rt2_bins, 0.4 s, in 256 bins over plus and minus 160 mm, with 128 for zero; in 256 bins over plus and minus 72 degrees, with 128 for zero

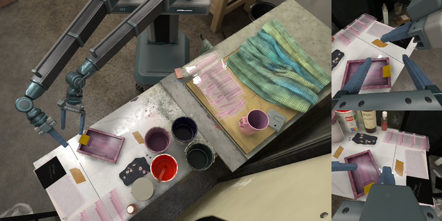R 957 -387 167, 53 54 -65, 71 -70 0, 0. L 887 -368 168, 73 -19 -65, -25 -97 1, 80. Camera 1162 90 1153, -36 -2 -93, -3 100 -1

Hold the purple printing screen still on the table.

0 128 129 118 128 128 128 255 128 127 119 128 128 128 0
